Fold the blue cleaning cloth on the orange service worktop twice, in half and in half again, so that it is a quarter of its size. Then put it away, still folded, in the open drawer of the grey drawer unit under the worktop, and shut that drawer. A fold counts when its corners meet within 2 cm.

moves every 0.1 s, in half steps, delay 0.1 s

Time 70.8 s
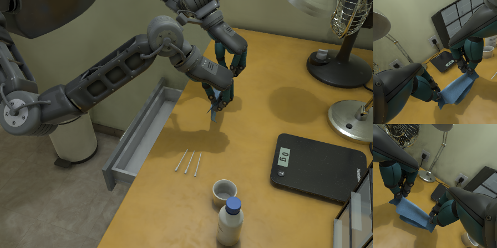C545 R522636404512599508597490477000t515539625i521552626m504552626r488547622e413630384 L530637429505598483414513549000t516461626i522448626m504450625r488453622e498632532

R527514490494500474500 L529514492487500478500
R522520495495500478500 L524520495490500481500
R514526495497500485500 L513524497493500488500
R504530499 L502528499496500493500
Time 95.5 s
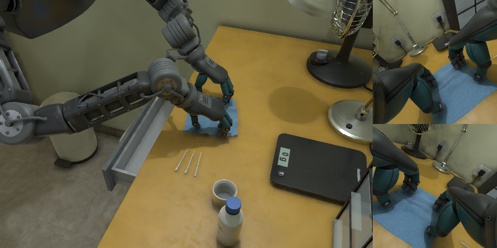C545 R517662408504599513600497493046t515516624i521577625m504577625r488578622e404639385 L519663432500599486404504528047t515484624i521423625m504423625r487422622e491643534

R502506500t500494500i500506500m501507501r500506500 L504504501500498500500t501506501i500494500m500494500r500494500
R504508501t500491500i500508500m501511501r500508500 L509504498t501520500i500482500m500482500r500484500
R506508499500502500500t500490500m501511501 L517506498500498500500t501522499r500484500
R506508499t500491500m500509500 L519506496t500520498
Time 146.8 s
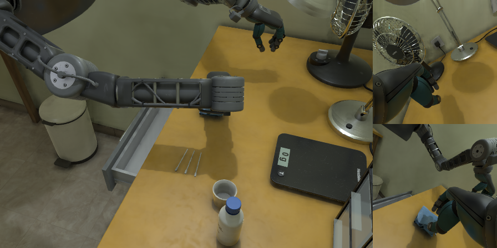C545 R520652422500595532501468595030t515524625i521569625m504569625r488570621e437616401 L561636461514599507401514498015t515468624i521438625m504438625r488438622e504624539

hold
hold
hold
R501502506496502501500
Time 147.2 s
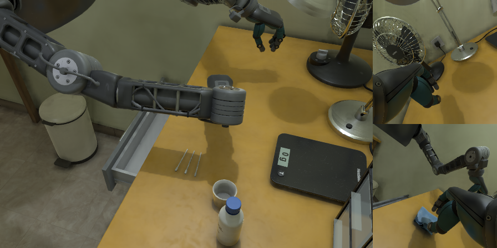C545 R520652420501593538501462593030t515524625i521569625m504569625r488570621e438615402 L561636461514599507401514498015t515468624i521438625m504438625r488438622e504624539

R500502516489504502500
R501502529483504502500
R502502542477506503500
R505502550473508502500 L500500500
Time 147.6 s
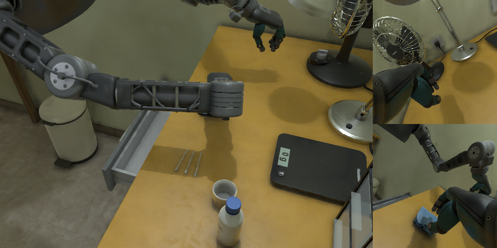C545 R520652423500595531503469595030t515524625i521569625m504569625r488570621e436617400 L561636461514599507401514498015t515468624i521438625m504438625r488438622e504624539

R506504553471508501500e491508494
R505504550471508501500
R505502546473508500500
R504500536482506500500
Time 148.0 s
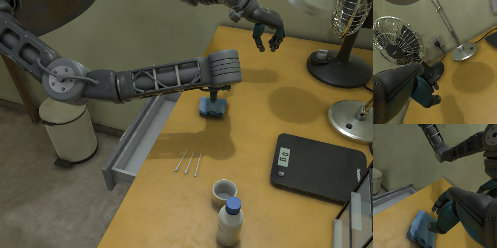C545 R521653433500599511509489599030t515524625i521569625m504569625r488570621e435620400 L561636461514599507401514498015t515468624i521438625m504438625r488438622e504624539

R502502525487504501500
hold
hold
R500498500
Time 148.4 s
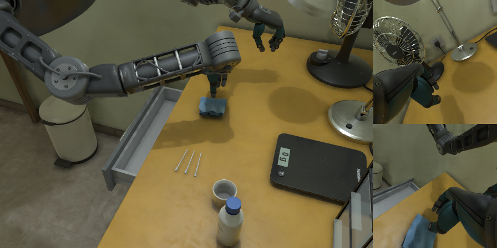C545 R521653438500600501512499599030t515524625i521569625m504569625r488570621e435619401 L561636461514599507401514498015t515468624i521438625m504438625r488438622e504624539

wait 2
R500500500
R500506500
R498514500
R498522500
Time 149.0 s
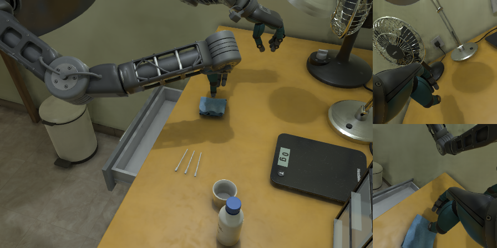C545 R521653438500600501512499599030t515524625i521569625m504569625r488570621e435620401 L561636461514599507401514498015t515468624i521438625m504438625r488438622e504624539

R496530499
R498534500
R498532500
R500522500
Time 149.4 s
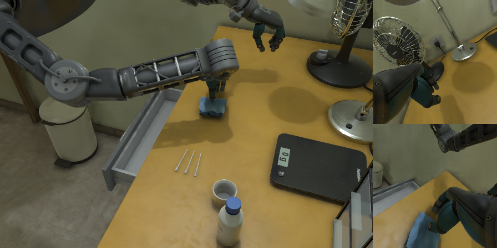C545 R521659438500600501512499599030t515524625i521569625m504569625r488570621e434622401 L561636461514599507401514498015t515468624i521438625m504438625r488438622e504624539

R500516500
R500510500
hold
hold
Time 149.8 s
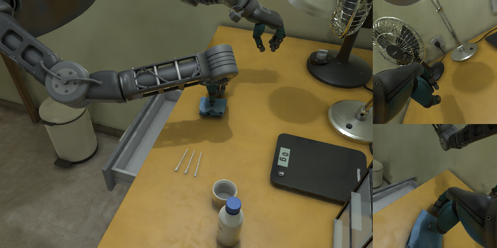C545 R521662438500600501512499599030t516525625i521569625m504569625r488570621e434623401 L561635461514599507401514498015t515468624i521438625m504438625r488438622e504624539

Rt499505500i500495500m500495500r500495500
hold
Rt499506500i500495500m500495500r500495500
Rt500505500i500495500m500495500r500495500
Rt500505500i500495500m500495500r500495500
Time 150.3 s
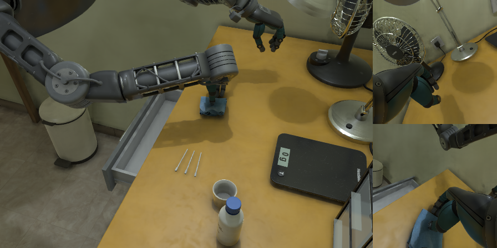C545 R521662438500600500512500599020t515528625i521564625m504564625r488565621e434623401 L561636461514599507401514498015t515468624i521438625m504438625r488438622e504624539

Rt500506500i500495500m500495500r500495500
Rt500506500i500495500m500495500r500495500
Rt500507500i500494500m500495500r500495500
Rt500502500i500494500m500495500r500495500
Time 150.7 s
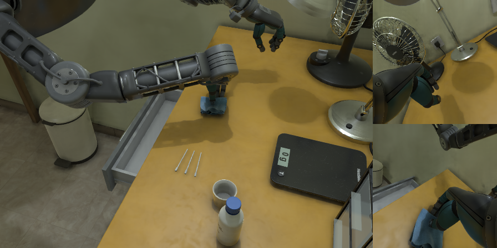C545 R521662438500600500512500599012t515532625i521559626m504559626r488559622e434623401 L561636461514599507401514498015t515468624i521438625m504438625r488438622e504624539

Rt500502499i500493500m500494500r500495500
Ri500492499m500494500r500495500
Ri500491498m500494500r500495500
Rm500494499r500495500
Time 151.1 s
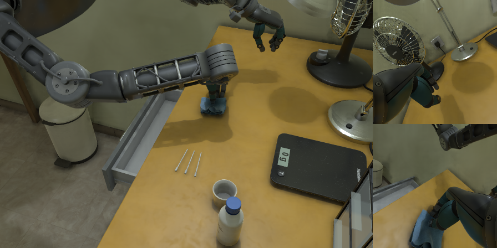C545 R521662438500600501512499599007t515531625i521555627m504553626r488553622e434623401 L561636461514599507401514498015t515468624i521438625m504438625r488438622e504624539

Rt501508498m500499499r500496500
Rt501513497i499493497m500499498
R498508500t502515496i499492497m500499498
hold
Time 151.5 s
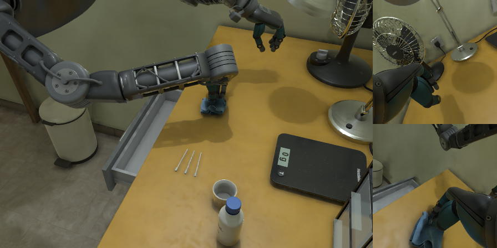C545 R521662438500600500512499599000t514534624i521548625m504549625r487548622e434623401 L561636461514599507401514498015t515468624i521438625m504438625r488438622e504624539

hold
Rt502512496
Rt502513496m500497499
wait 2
R498506501
R498504501
R498498500
R499490498498500501500
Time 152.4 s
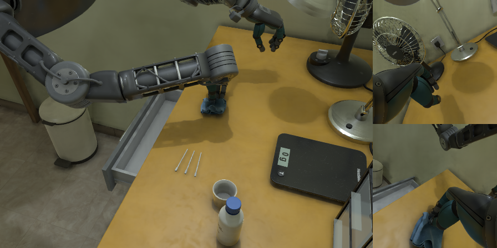C545 R521662438500600501512499599000t514535624i522548625m504550625r488547622e434623401 L561636461514599507401514498015t515468624i521438625m504438625r488438622e504624539

R497474493496500501500
R498460489494502501500i499493497
R500448484494506501500
R498442481494510501500
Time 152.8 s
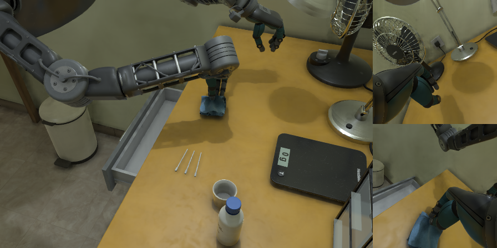C545 R521656436500600497513503599000t514536624i522549625m504550625r488547622e434621400 L561636461514599507401514498015t515468624i521438625m504438625r488438622e504624539

R497438479496516501500
R497442477498520501500e490476473
R498456481500518500500
R499470487500514500500
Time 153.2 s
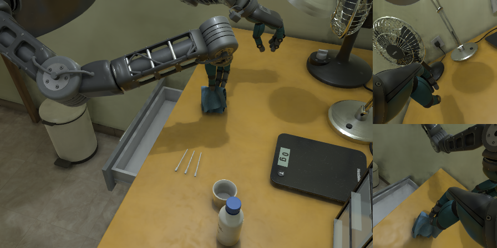C545 R520644431499600494525506597000t514536624i522549625m504550625r488547622e434616396 L561636461514599507401514498015t515468624i521438625m504438625r488438622e504624539

R499486496
hold
R500500500
hold
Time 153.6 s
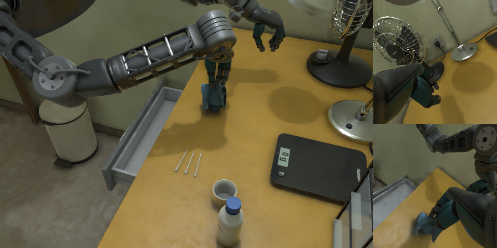C545 R520641430498600495529506596000t514536624i522549625m504550625r488547622e433615394 L561636461514599507401514498015t515468624i521438625m504438625r488438622e504624539

hold
hold
hold
hold
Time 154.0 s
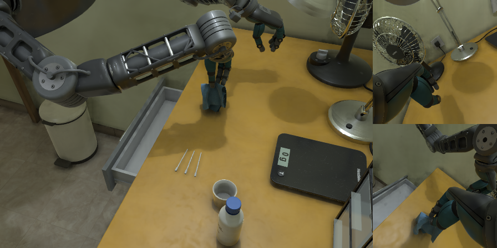C545 R520641431498600495529506596000t514536624i522549625m504550625r488547622e433615394 L561636461514599507401514498015t515468624i521438625m504438625r488438622e504624539

hold
hold
hold
hold
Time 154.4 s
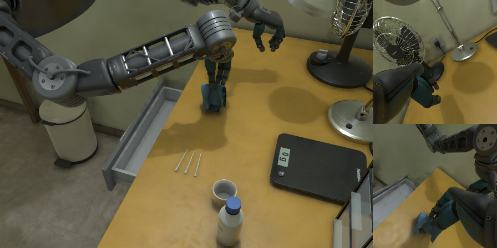C545 R520641431498600495529506596000t514536624i522549625m504550625r488547622e433615394 L561636461514599507401514498015t515468624i521438625m504438625r488438622e504624539

hold
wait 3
R498490501500504500500
R495480503500506500500
R486468505500508500500
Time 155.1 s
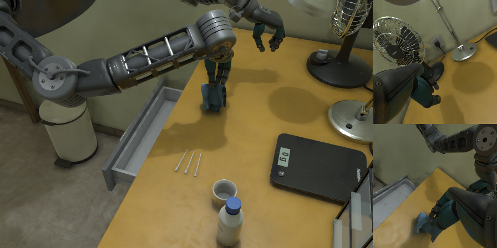C545 R520641431498600495530506595000t514536624i522549625m504550625r488547622e432615394 L561636461514599507401514498015t515468624i521438625m504438625r488438622e504624539

R475462509500510500500
R453466516500514500500
R432478525500516502500
R414492533498516501500
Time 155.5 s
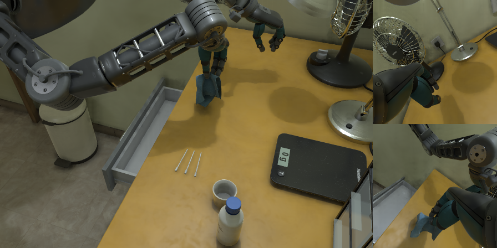C545 R514633433498600495537506593000t514536624i522549625m504550625r488547622e429615390 L561636461514599507401514498015t515468624i521438625m504438625r488438622e504624539

R407498538498516501500
R403502539497516503500
R400500540499516504500
R400502540499516504500e449512472
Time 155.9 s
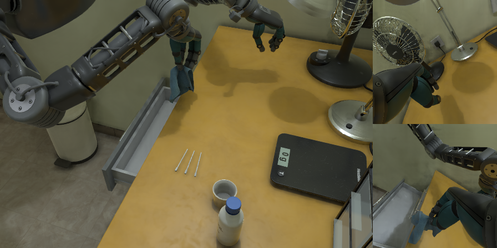C545 R496632440497600493547508588000t514536624i522549625m504550625r488547622e418621382 L561636461514599507401514498015t515468624i521438625m504438625r488438622e504624539

R403504539497516503500
R412516535497516503500
R425534532497514503500
R447562523497512505500
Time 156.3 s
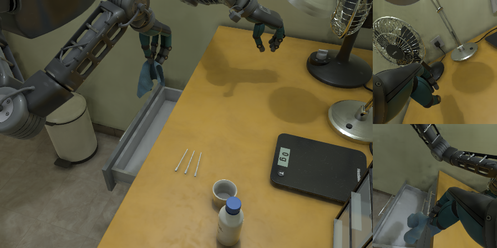C545 R476634448494599491557510581000t514536624i522549625m504550625r488547622e407624377 L561636461514599507401514498015t515468624i521438625m504438625r488438622e504624539

R465588516495510505500
R479606511495510505500
R484614508495508505500
R486616507494508507500
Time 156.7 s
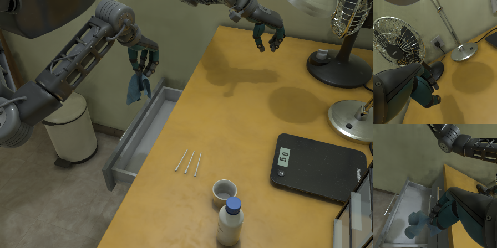C545 R467650451491599489563515576000t514536624i522549625m504550625r488547622e399631377 L561636461514599507401514498015t515468624i521438625m504438625r488438622e504624539

R488616509494508507500
R488614509495510505500
R486616509495510505500
R486616509495510505500
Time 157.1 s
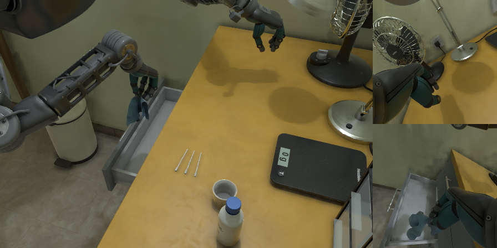C545 R464674453485598486567521571000t514536624i522549625m504550625r488547622e393638379 L561636461514599507401514498015t515468624i521438625m504438625r488438622e504624539

R486616509495508505500
R488612507493508503500
R488608505493508503500
R490600506495506505500
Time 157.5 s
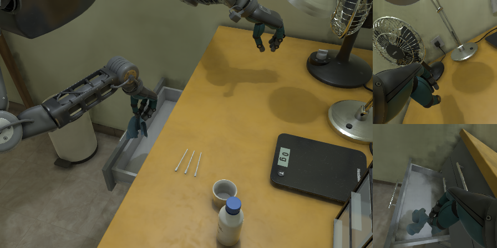C545 R461698454480597483571526566000t514537624i522549625m504550625r488547622e389646384 L561636461514599507401514498015t515468624i521438625m504438625r488438622e504624539

R493592504495502505500
R495586503495500505500
R495584503497500503500
R493582503497500503500
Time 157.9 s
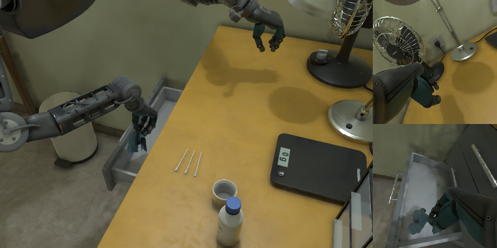C545 R460718455476595480571531563000t514537624i522549625m504550625r488547622e388651390 L561636461514599507401514498015t515468624i521438625m504438625r488438622e504624539

R493582503495500505500e509516525
R496578501495500505500e512516526
R498572501495500503500e511516525
R497556503498500501500
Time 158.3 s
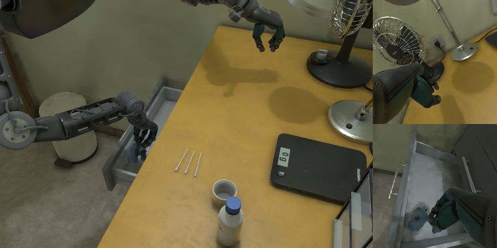C545 R459737456472593477570536561000t514537624i522549625m504550625r488547622e390656397 L561636461514599507401514498015t515468624i521438625m504438625r488438622e504624539

R496538501
R498518500500500500500
hold
hold
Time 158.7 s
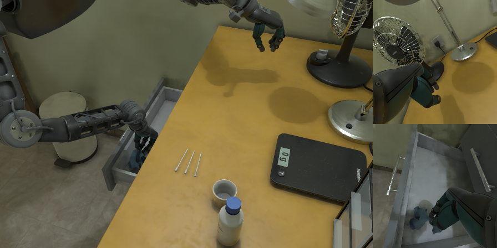C545 R458744456472593476570537561000t514537624i522549625m504550625r488547622e390657399 L561636461514599507401514498015t515468624i521438625m504438625r488438622e504624539

hold
hold
hold
hold
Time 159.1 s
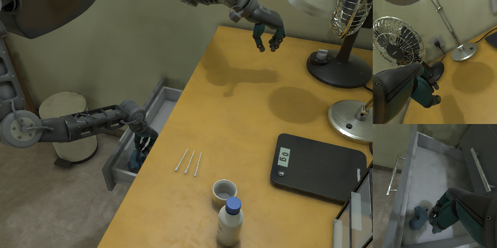C545 R458744456472593476570537561000t514537624i522549625m504550625r488547622e390657399 L561636461514599507401514498015t515468624i521438625m504438625r488438622e504624539

hold
hold
hold
hold
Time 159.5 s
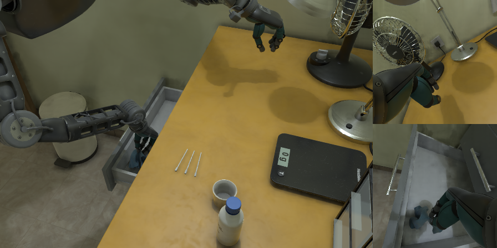C545 R458744456472593476570537561000t514537624i522549625m504550625r488547622e390657399 L561636461514599507401514498015t515468624i521438625m504438625r488438622e504624539

hold
hold
hold
hold
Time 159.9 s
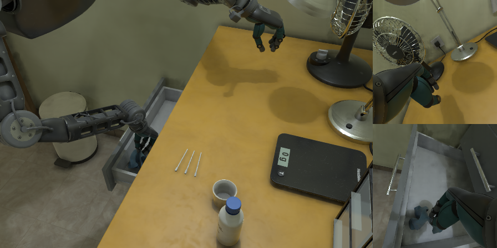C545 R458744456472593476570537561000t514537624i522549625m504550625r488547622e390657399 L561636461514599507401514498015t515468624i521438625m504438625r488438622e504624539

hold
hold
R500500500503500497500
R500498500506500491500
R497500497514500485500
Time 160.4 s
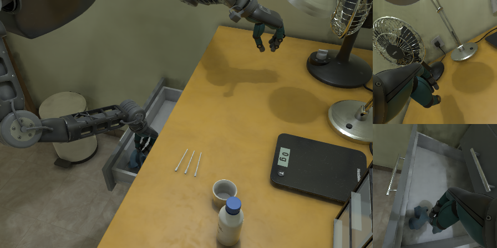C545 R458744456473593476570536561000t514537624i522549625m504550625r488547622e390657398 L561636461514599507401514498015t515468624i521438625m504438625r488438622e504624539

R497500497519500480500
R493500496522500474500
R495498497523500473500
R495500497525500473500
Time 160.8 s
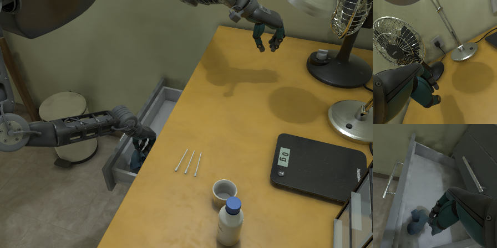C545 R458744456486598488574519565000t514537624i522549625m504550625r488547622e382656394 L561636461514599507401514498015t515468624i521438625m504438625r488438622e504624539

R497500495525500473500
R495502495523500473500
R495502495521502474500
R497502497517502481500
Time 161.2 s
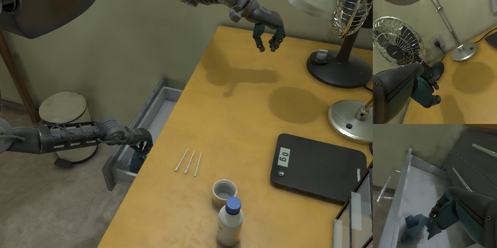C545 R458744456505600505575493566000t514537624i522549625m504550625r488547622e374654390 L561636461514599507401514498015t515468624i521438625m504438625r488438622e504624539

R498500500511500488500
R502498500506500493500
R500500500
hold
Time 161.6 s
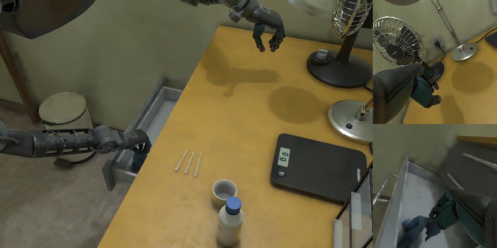C545 R458744456516598513574479564000t514537624i522549625m504550625r488547622e373652388 L561636461514599507401514498015t515468624i521438625m504438625r488438622e504624539

hold
hold
hold
R502486499497498503500
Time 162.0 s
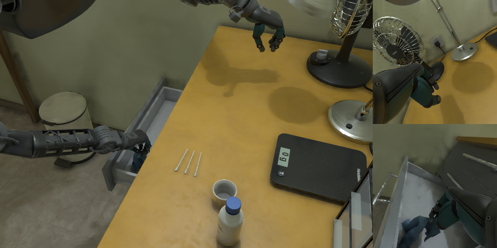C545 R458744456516598513574479564000t514537624i522549625m504550625r488547622e373652388 L561636461514599507401514498015t515468624i521438625m504438625r488438622e504624539

R502470499494498507500
R506446499491498510500
R504428501486498515500
R506412499483496519500
